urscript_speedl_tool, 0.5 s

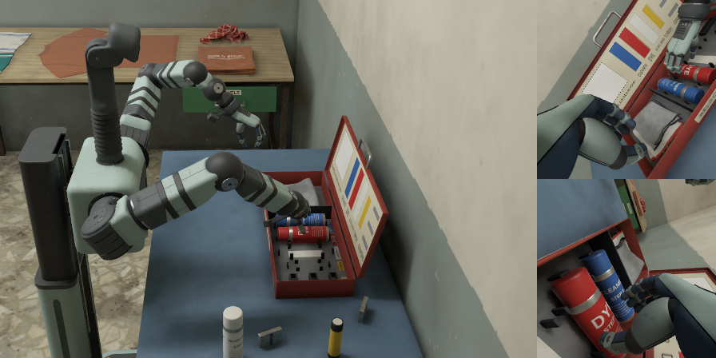R 128 1062 1515, 32 93 18, -4 -18 98, 49, tips 13 8 104, 18 70 105, 3 70 105, -11 70 102. L -29 907 1709, 9 100 -1, -99 9 9, 23, tips 13 -21 104, 18 -57 105, 3 -57 105, -11 -57 103. Base. Camera 1132, 1 52 86, 100 -3 0

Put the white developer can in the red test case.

speedl(in_tool([-0.014, -0.015, -0.083, 0.00, 0.00, 0.00]), a=5) # right
rq_move(101) # right
set_thumb([0.000, 0.000, 0.000]) # right
set_index([0.000, 0.000, 0.000]) # right
set_middle([0.000, 0.000, 0.000]) # right
set_ring([0.000, 0.000, 0.000]) # right
speedl(in_tool([0.000, 0.000, 0.000, 0.00, 0.00, 0.00]), a=5) # left
rq_move(182) # left
set_thumb([0.000, 0.000, 0.000]) # left
set_index([0.000, 0.000, 0.000]) # left
set_middle([0.000, 0.000, 0.000]) # left
set_ring([0.000, 0.000, 0.000]) # left
set_base([0.000, 0.000, 0.000])
